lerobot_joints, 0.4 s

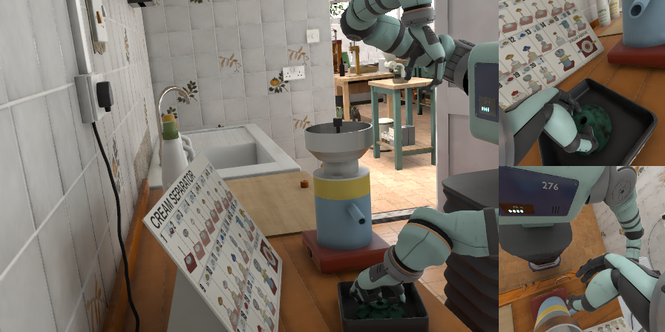R joints 113 28 -61 98 159 -117 17, 280 44 391, 25 -45 -86, -46 72 -51, 34, tips 13 16 105, 21 63 105, 5 62 105. L joints 28 59 -38 93 98 -57 18, 460 263 22, -21 -30 -93, -90 42 7, 18, tips 14 -18 91, 14 -59 92, 5 -38 53. Torso joints 377. Base. Camera 747 1065 502, -9 -97 -23, -99 12 -10
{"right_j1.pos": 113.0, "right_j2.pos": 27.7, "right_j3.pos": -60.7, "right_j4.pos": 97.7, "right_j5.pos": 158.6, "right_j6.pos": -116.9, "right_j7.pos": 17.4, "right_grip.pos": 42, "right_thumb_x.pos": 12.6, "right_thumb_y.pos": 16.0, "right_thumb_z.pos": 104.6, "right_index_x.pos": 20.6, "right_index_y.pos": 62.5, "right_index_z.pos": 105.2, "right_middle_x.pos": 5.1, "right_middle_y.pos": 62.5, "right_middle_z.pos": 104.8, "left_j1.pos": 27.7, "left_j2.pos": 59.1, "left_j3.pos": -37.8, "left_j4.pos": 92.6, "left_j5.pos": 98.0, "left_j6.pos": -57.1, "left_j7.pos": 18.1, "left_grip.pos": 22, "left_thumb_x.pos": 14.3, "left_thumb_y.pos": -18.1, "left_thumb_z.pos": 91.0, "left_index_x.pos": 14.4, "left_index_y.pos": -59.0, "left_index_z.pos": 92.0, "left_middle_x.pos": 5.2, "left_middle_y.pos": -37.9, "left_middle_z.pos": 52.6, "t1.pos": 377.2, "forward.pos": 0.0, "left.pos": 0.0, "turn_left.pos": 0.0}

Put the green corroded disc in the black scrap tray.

{"right_j1.pos": 113.0, "right_j2.pos": 27.7, "right_j3.pos": -60.7, "right_j4.pos": 97.7, "right_j5.pos": 158.6, "right_j6.pos": -116.9, "right_j7.pos": 17.4, "right_grip.pos": 42, "right_thumb_x.pos": 12.5, "right_thumb_y.pos": 15.5, "right_thumb_z.pos": 104.9, "right_index_x.pos": 20.5, "right_index_y.pos": 62.6, "right_index_z.pos": 105.1, "right_middle_x.pos": 5.1, "right_middle_y.pos": 61.9, "right_middle_z.pos": 104.8, "left_j1.pos": 27.6, "left_j2.pos": 58.7, "left_j3.pos": -37.9, "left_j4.pos": 92.1, "left_j5.pos": 97.8, "left_j6.pos": -56.9, "left_j7.pos": 17.7, "left_grip.pos": 3, "left_thumb_x.pos": 14.3, "left_thumb_y.pos": -23.6, "left_thumb_z.pos": 89.0, "left_index_x.pos": 14.9, "left_index_y.pos": -53.0, "left_index_z.pos": 89.5, "left_middle_x.pos": 5.2, "left_middle_y.pos": -37.9, "left_middle_z.pos": 52.5, "t1.pos": 377.2, "forward.pos": 0.1, "left.pos": 0.0, "turn_left.pos": 0.0}
